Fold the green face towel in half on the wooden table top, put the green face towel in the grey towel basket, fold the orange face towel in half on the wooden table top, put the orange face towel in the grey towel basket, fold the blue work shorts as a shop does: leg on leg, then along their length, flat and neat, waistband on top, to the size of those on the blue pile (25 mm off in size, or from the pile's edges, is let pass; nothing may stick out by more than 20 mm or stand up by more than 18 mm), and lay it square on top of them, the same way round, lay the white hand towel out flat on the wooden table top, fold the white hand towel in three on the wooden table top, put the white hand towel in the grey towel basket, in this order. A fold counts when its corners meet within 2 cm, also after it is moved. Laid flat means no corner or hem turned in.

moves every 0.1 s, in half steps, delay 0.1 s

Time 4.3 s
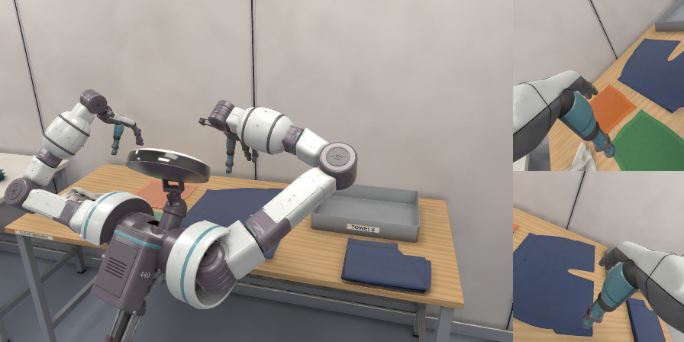C523 R482655654500600501556499583119t521486652i530630654m506630655e561626568 L357658707500600500444499417119t521514652i530370654m506370654e277679633

hold
B499501500
B498503501
B496507503
B493511505
B490515507
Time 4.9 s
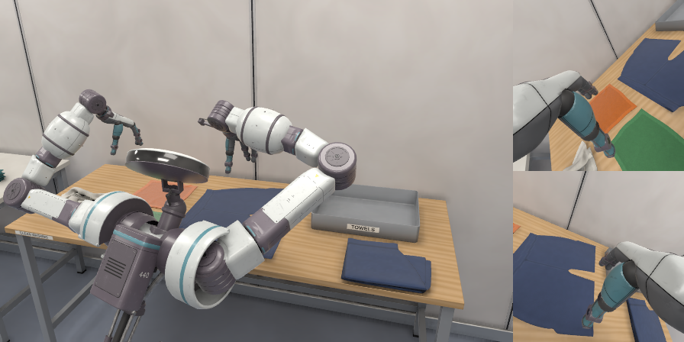C523 R480656654500600501556499583119t521486652i530630654m506630655e560626569 L355658707499600500444499417119t521514652i530370654m506370654e275679633

B488518508
B486521509
B484524510
B482527512
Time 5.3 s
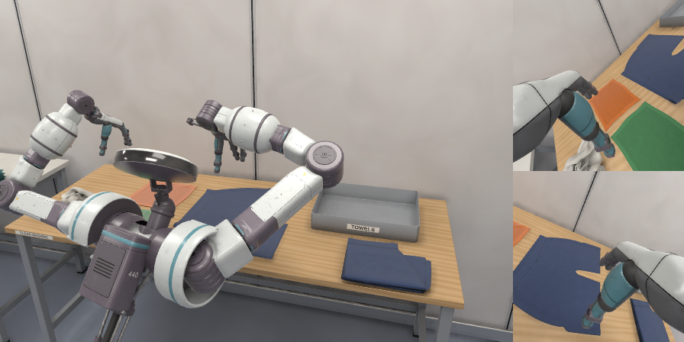C523 R468655655500600501554499584119t521486652i530630654m506630655e550626572 L342658706499600500446499416119t521514652i530370654m506370654e264679630

B480529513
B479531514
B478534515
B476536516
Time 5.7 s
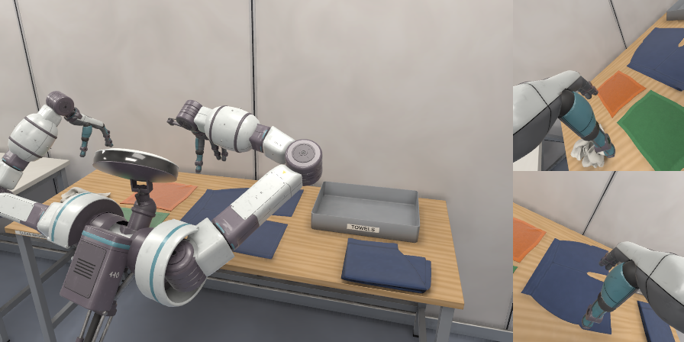C523 R449656657500600501551499586119t521486652i530630654m506630655e534626577 L321658703500600499449499414119t521514652i530370654m506370654e246679625

B475537517
B474538517
B473540518
B473540518
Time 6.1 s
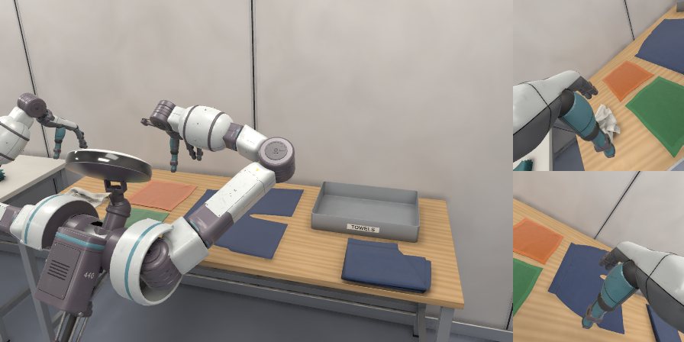C523 R424656659500600501546499589119t521486652i530630654m506630655e512626583 L294658698500600499454499411119t521514652i530370654m506370654e223679616

B473540518
B473540518
B473540518
B473540517
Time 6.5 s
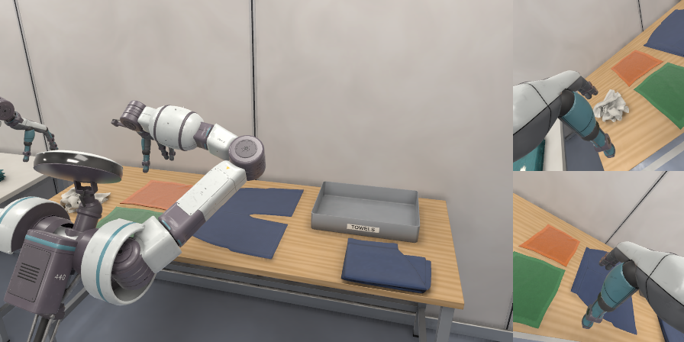C523 R396656660500600501542499591119t521486652i530630654m506630655e489626588 L265658692500600499458499409119t521514652i530370654m506370654e198679606

B474539517
B475537516
B477535516
B478533515
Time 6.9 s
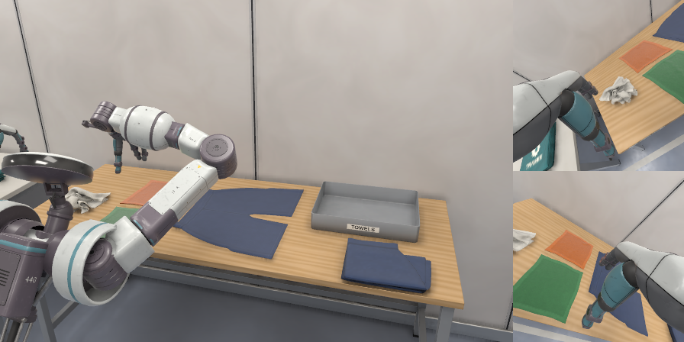C523 R370655658500600501537499593119t521486652i530630654m506630655e466626592 L236658684500600499463499407119t521514652i530370654m506370654e174679595

B479531514
B480529513
B482526511
B485523510
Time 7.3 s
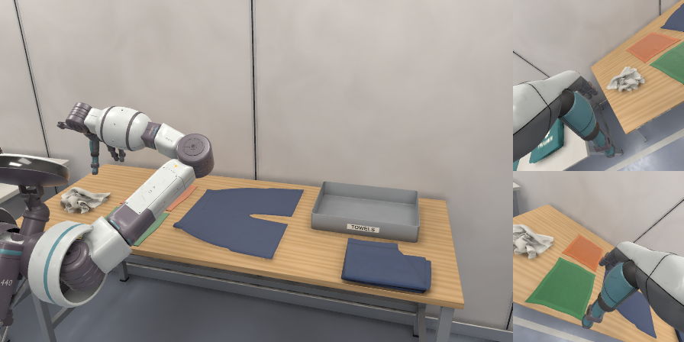C523 R348655657500600501533499594119t521486652i530630654m506630655e447626594 L214658677500600499467499406119t521514652i530370654m506370654e156679586

B487520509
B489517508
B491514506
B493510504
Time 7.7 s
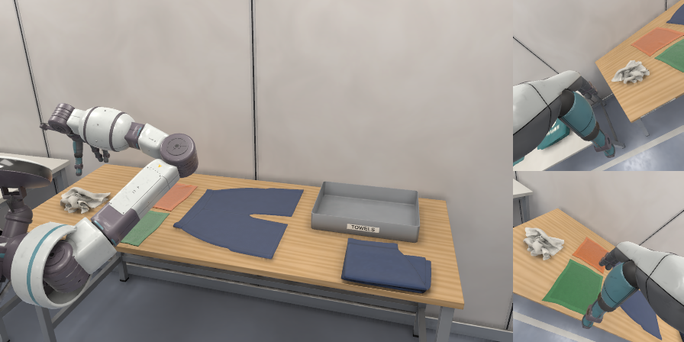C523 R335655655500600501531499595119t521486652i530630654m506630655e435626595 L201658672500600499469499405119t521514652i530370654m506370654e144679579

B496507503
hold
hold
hold
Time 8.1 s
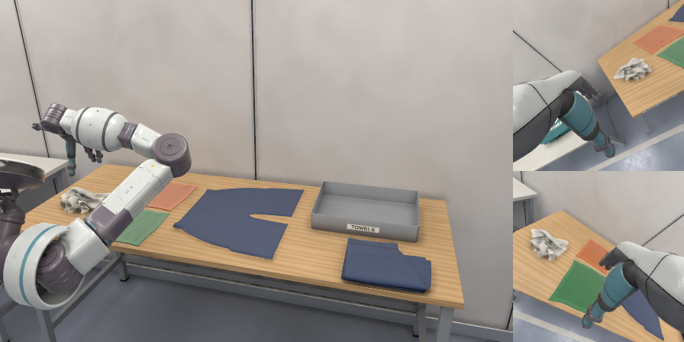C523 R329655654500600501530499595119t521486652i530630654m506630655e430626595 L194658670500600500470500405119t521514652i530370654m506370654e139679576

hold
hold
hold
hold
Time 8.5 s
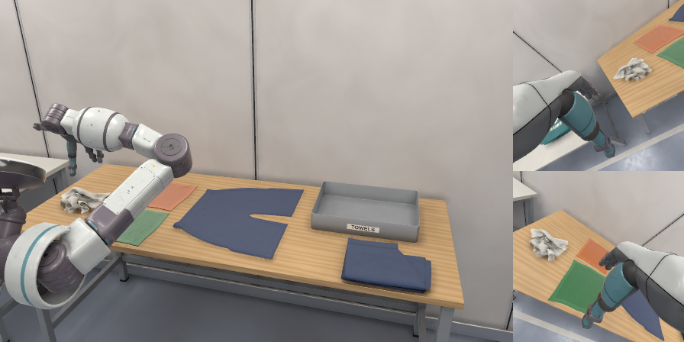C523 R330655654500600501530499595119t521486652i530630654m506630655e430626595 L195658670500600499470499405119t521514652i530370654m506370654e140679577

hold
hold
R510500503t500501500i500499500m500499500 L518500506t500499500i500501500m500501500
R522500507m500498500 L538500513m500502500
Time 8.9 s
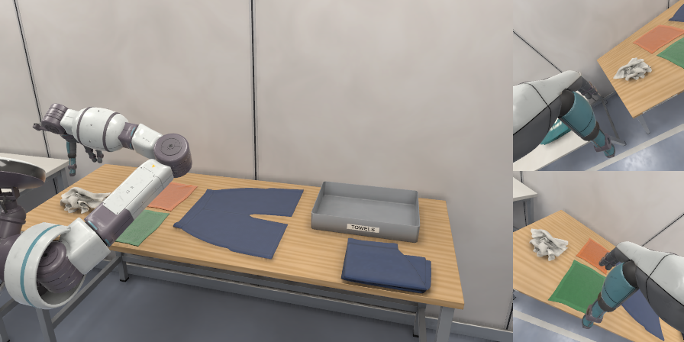C523 R330655654500600501530499595119t521486652i530630654m506630655e430626595 L195658670500600499470499405119t521514652i530370654m506370654e139679577

R539504514t500503501i500498501m500499500 L563502519t500497501i500502501
R550506517t500503501i500497501m500499500 L580504526t500497501i500503501
R554508517t500503501 L586506528t500497501
R551510518t500504501i500497501m500498500 L586508528t500496501i500503501m500502500
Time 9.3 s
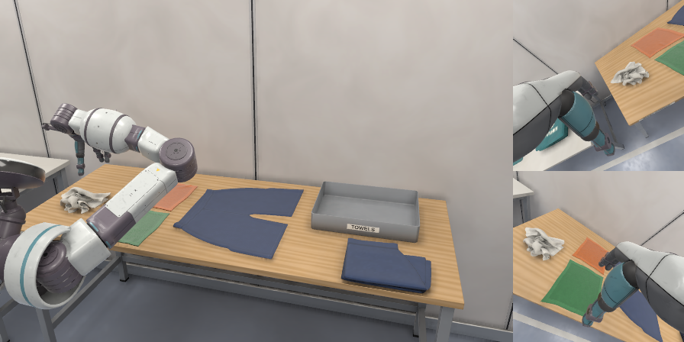C523 R338656657500600501530499595118t521489653i530627654m506629654e435629593 L209658674499600499470499405118t522511653i530373654m506372654e141676583

R549514518i500497500m500495500 L583510526i500503500m500505500
R547514520t500504500i500496500m500495500e528518478 L583514526t500494501i500503500m500502500
R546516519500498500500m500495500e527516477 L581516525t500499500i500499500m500501500
R546518519t500503500m500499500 L580516526t500497500i500501500m500503500
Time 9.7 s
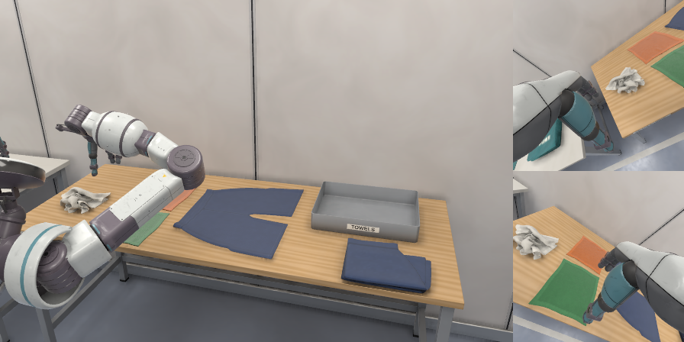C523 R348659661500600501530499595109t522494654i530622655m506624654e442633588 L226661680499600499470499405109t522505654i530377655m506375654e145670593

R546520519t500514502i500492501m500495500 L579518528501498498500t500498499i500504500m500505500
R543522522t500502500i500498500m500497500 L579520528i500503499m500505500
R539524521t500502499i500497499m500495500 L577522527t500497499i500502499m500505500e529484551
R539526521t500501500i500499500m500498500 L577522524t500496500i500503500m500505500
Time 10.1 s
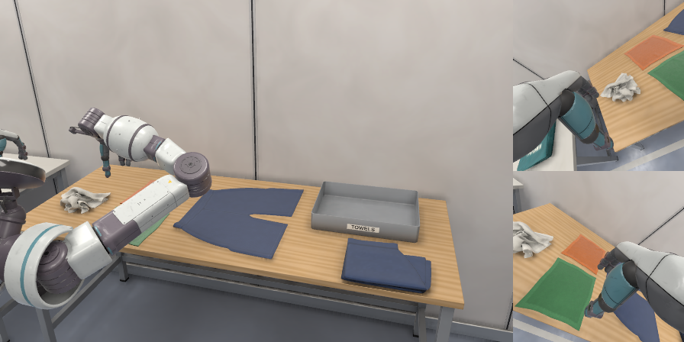C523 R357663665500600500529500596097t522501654i530617655m506620654e447638585 L242665686499600499471499404103t522503653i530380655m506379654e150665603

R537526520t500516501i500490501m500494500 L574524524t500498500i500503500m500501500
R536526522500500500500t500501500i500499500m500498500 L574524524t500491501i500506501m500503500
R536528522t500499499i500498499m500495500 L573526526t500498500i500501500
R534530525t500498499i500501499m500498500 L571528525t500496500i500503500m500505500
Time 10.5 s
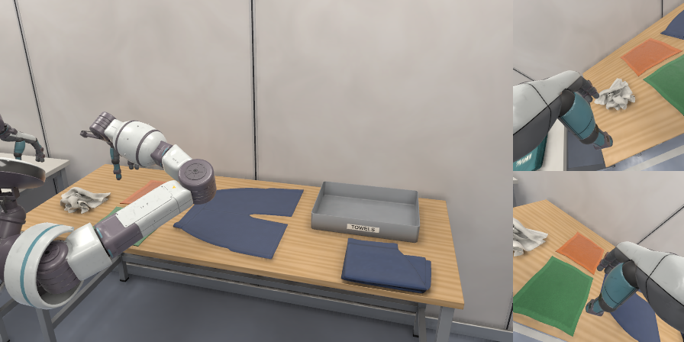C523 R365668670500600500529500596087t521507654i530612655m506616654e451643582 L258669691500600500471499404093t522497654i530384655m506383654e157662613

R532530524t500497499i500501500m500499500e513516489 L570528524i500503500m500505500e537494547
R530530524t500501500i500498500m500497500 L570528524t499497500i500504500m500505500
R527530524t500502500m500499500 L570530524i500504500m500504500
R524534525500498500500t500511500i500492500m500496500 L568530525t500496500i500503500m500505500
